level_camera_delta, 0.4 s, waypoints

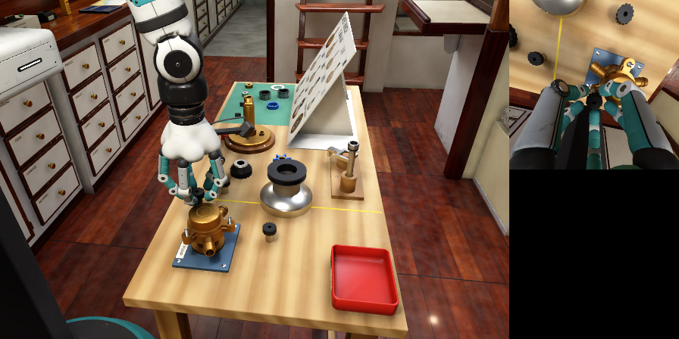R -118 427 569, 0 100 0, -71 0 -71, 35, tips 0 -26 146, 24 -8 147, 15 20 146, -14 21 147, -24 -8 147. Base. Camera 529, -1 56 83, 100 2 0

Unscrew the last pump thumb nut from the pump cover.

R500500500500506500495t500503500i496501500m498497500r502496500l504502500 B500500500
